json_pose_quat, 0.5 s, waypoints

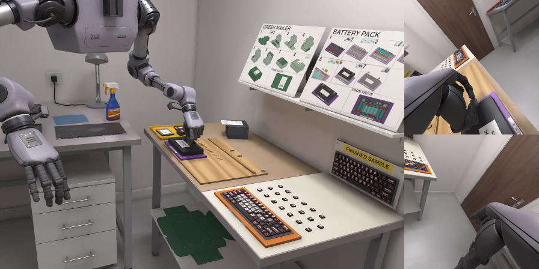R 419 -479 215, 0 0 -100, 100 0 0, 96, tips 15 -12 123, 26 105 124, 5 106 125, -16 106 122, -40 102 103. L 251 294 77, 1 -2 -100, -87 50 -2, 2, tips 15 -34 108, 22 -57 110, 5 -45 65, -12 -42 58, -27 -39 53. Base. Camera 1080 -854 593, -53 79 -32, 82 57 6
{"right": {"position": [0.419, -0.479, 0.215], "rotation": [0.001, -0.707, -0.707, 0.000], "gripper": 0.096, "thumb": [0.015, -0.012, 0.123], "index": [0.026, 0.105, 0.124], "middle": [0.005, 0.106, 0.125], "ring": [-0.016, 0.106, 0.122], "little": [-0.040, 0.102, 0.103]}, "left": {"position": [0.251, 0.294, 0.077], "rotation": [0.001, -0.500, 0.866, -0.014], "gripper": 0.002, "thumb": [0.015, -0.034, 0.108], "index": [0.022, -0.057, 0.110], "middle": [0.005, -0.045, 0.065], "ring": [-0.012, -0.042, 0.058], "little": [-0.027, -0.039, 0.053]}, "base": [0.000, 0.000, 0.000]}

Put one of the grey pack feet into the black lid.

{"right": {"rotation": [0.000, -0.707, -0.707, 0.000]}, "left": {"position": [0.209, 0.338, 0.077], "rotation": [0.007, -0.756, 0.654, -0.010], "gripper": 0.000, "thumb": [0.016, -0.038, 0.106], "index": [0.022, -0.052, 0.107], "ring": [-0.012, -0.043, 0.057]}}
